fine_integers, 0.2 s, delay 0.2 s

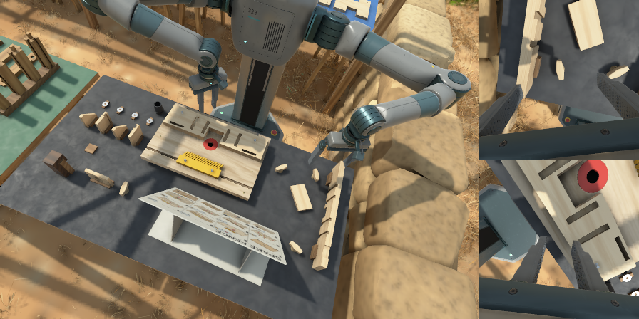R 417 -105 924, 0 0 -100, 77 -64 -1, 44. L 470 408 942, 0 0 -100, 38 -93 0, 128. Base. Camera 1047 154 1748, -48 -6 -87, -34 93 13
41699,-10512,92447,-28408,-13283,19,4370,47000,40784,94155,-30807,-6026,65,12800,0,0,0

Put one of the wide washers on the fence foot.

46658,-23167,91491,-30504,-7621,-37,4370,47004,40779,94155,-30795,-6024,67,12800,-1,-2,5
